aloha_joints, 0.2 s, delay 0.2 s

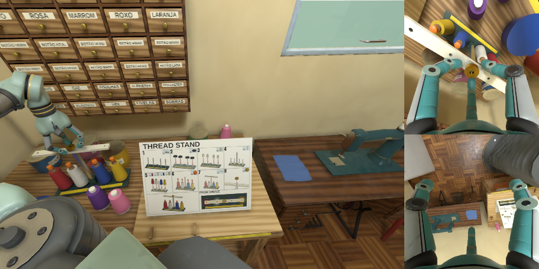R joints 155 56 -114 102 -110 150 75, 336 -337 1405, 0 0 -100, 0 100 0, 142, tips 0 -82 147, 71 41 147, -71 41 147. L joints 90 109 -88 81 -127 113 136, 186 724 1086, 0 -2 -100, -94 -34 1, 42, tips 0 29 146, 25 -14 147, -25 -15 147. Torso joints 487. Base. Camera 93 50 1532, 63 43 -65, 57 -82 0
[1.569, 1.896, -1.534, 1.417, -2.210, 1.975, 2.366, 0.30, 0.000, 0.029, 0.146, 0.025, -0.014, 0.147, -0.025, -0.015, 0.147, 2.706, 0.973, -1.995, 1.774, -1.927, 2.612, 1.314, 1.00, 0.000, -0.082, 0.147, 0.071, 0.041, 0.147, -0.071, 0.041, 0.147, 0.487, 0.000, 0.000, 0.000]

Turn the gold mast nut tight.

[1.570, 1.896, -1.533, 1.417, -2.211, 1.977, 2.372, 0.24, 0.000, 0.024, 0.146, 0.021, -0.012, 0.147, -0.022, -0.012, 0.147, 2.706, 0.973, -1.995, 1.774, -1.928, 2.611, 1.315, 1.00, 0.000, -0.082, 0.147, 0.071, 0.041, 0.147, -0.071, 0.041, 0.147, 0.487, 0.000, 0.000, 0.000]
